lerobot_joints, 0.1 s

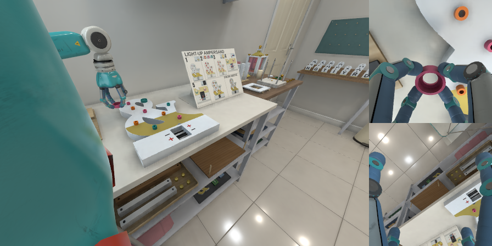R joints 99 16 -53 88 98 -109 5, 351 48 383, 0 0 -100, 0 100 0, 126, tips 0 -73 123, 72 0 123, 0 72 123, -72 0 123. L joints -30 57 30 113 -116 97 19, 201 596 101, 0 1 -100, 92 39 0, 31, tips 0 21 122, 22 0 122, 0 -23 122, -23 0 122. Torso joints 527. Base. Head 52 34. Camera 131 69 319, 51 65 -57, 78 -62 0
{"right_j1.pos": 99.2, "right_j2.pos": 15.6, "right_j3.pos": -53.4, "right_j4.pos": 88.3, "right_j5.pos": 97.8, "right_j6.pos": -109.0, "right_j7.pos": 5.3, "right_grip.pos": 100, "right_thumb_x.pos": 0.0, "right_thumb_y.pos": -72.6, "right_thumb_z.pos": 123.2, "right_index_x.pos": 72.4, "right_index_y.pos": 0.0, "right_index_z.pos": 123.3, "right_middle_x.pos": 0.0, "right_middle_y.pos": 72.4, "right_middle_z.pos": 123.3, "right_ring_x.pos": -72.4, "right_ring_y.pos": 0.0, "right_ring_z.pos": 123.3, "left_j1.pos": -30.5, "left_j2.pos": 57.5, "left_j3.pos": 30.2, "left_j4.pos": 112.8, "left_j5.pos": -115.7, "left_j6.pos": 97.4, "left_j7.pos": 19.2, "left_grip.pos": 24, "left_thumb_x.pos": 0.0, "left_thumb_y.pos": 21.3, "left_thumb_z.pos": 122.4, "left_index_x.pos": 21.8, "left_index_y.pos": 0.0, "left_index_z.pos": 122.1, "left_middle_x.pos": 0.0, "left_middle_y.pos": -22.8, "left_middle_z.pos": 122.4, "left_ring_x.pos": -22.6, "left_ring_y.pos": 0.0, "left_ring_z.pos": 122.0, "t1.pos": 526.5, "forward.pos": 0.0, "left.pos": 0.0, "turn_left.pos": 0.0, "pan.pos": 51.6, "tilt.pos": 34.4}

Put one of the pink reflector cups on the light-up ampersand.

{"right_j1.pos": 99.3, "right_j2.pos": 15.6, "right_j3.pos": -53.4, "right_j4.pos": 88.3, "right_j5.pos": 97.9, "right_j6.pos": -109.0, "right_j7.pos": 5.3, "right_grip.pos": 100, "right_thumb_x.pos": 0.0, "right_thumb_y.pos": -72.5, "right_thumb_z.pos": 123.2, "right_index_x.pos": 72.3, "right_index_y.pos": 0.0, "right_index_z.pos": 123.3, "right_middle_x.pos": 0.0, "right_middle_y.pos": 72.3, "right_middle_z.pos": 123.3, "right_ring_x.pos": -72.3, "right_ring_y.pos": 0.0, "right_ring_z.pos": 123.3, "left_j1.pos": -20.0, "left_j2.pos": 60.5, "left_j3.pos": 21.9, "left_j4.pos": 108.4, "left_j5.pos": -116.2, "left_j6.pos": 98.1, "left_j7.pos": 23.2, "left_grip.pos": 13, "left_thumb_x.pos": 0.0, "left_thumb_y.pos": 12.8, "left_thumb_z.pos": 118.9, "left_index_x.pos": 10.7, "left_index_y.pos": 0.0, "left_index_z.pos": 117.7, "left_middle_x.pos": 0.0, "left_middle_y.pos": -10.4, "left_middle_z.pos": 117.7, "left_ring_x.pos": -11.3, "left_ring_y.pos": 0.0, "left_ring_z.pos": 117.6, "t1.pos": 526.5, "forward.pos": 0.0, "left.pos": 0.0, "turn_left.pos": 0.0, "pan.pos": 51.4, "tilt.pos": 34.2}
